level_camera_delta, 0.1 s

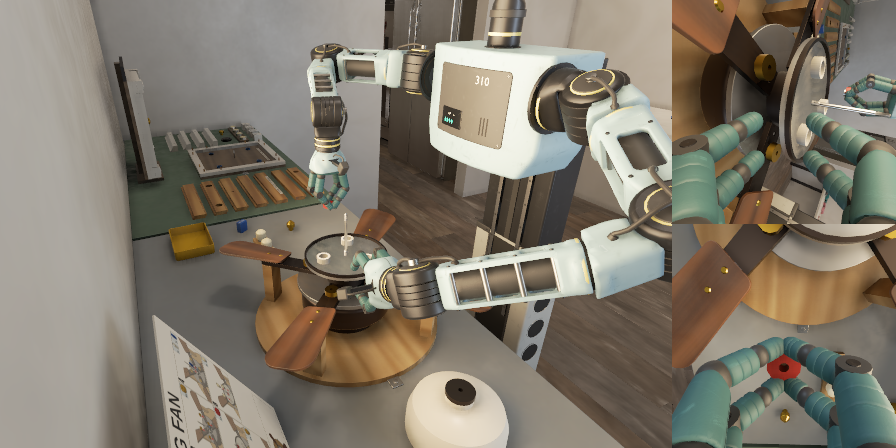R -22 436 973, 0 100 -1, -89 0 -46, 0, tips 19 -6 129, 19 5 130, -19 6 129, -19 -6 130. L 53 462 677, -27 48 83, -15 -88 45, 34, tips 19 25 131, 19 -25 131, -19 -25 131, -19 25 131. Base. Camera 631, 0 46 89, 100 1 0

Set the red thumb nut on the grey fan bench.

R490541557501536500501t500509496i500484491m500485493r500517491 L492512524501499501501t500500500i500500500m500500500r500500499
